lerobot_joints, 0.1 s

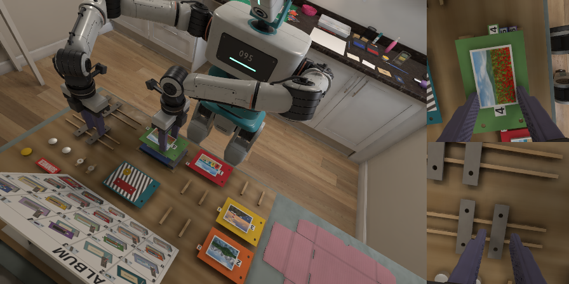R joints 98 51 -103 86 95 -84 33, 517 -326 57, 0 0 -100, 0 100 0, 36. L joints 107 -5 -107 78 -70 76 -12, 427 -88 85, 0 0 -100, -100 0 0, 57. Torso joints 360. Camera 793 135 684, -61 -12 -78, -47 86 23
{"right_j1.pos": 98.0, "right_j2.pos": 51.4, "right_j3.pos": -103.4, "right_j4.pos": 85.6, "right_j5.pos": 95.4, "right_j6.pos": -83.5, "right_j7.pos": 33.3, "right_grip.pos": 28, "left_j1.pos": 106.6, "left_j2.pos": -4.9, "left_j3.pos": -106.8, "left_j4.pos": 77.9, "left_j5.pos": -69.7, "left_j6.pos": 76.3, "left_j7.pos": -12.0, "left_grip.pos": 45, "t1.pos": 360.4}

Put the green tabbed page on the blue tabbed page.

{"right_j1.pos": 97.9, "right_j2.pos": 51.5, "right_j3.pos": -103.4, "right_j4.pos": 85.5, "right_j5.pos": 95.4, "right_j6.pos": -83.4, "right_j7.pos": 33.2, "right_grip.pos": 28, "left_j1.pos": 105.9, "left_j2.pos": -4.7, "left_j3.pos": -107.3, "left_j4.pos": 78.4, "left_j5.pos": -70.3, "left_j6.pos": 75.4, "left_j7.pos": -11.7, "left_grip.pos": 37, "t1.pos": 360.4}
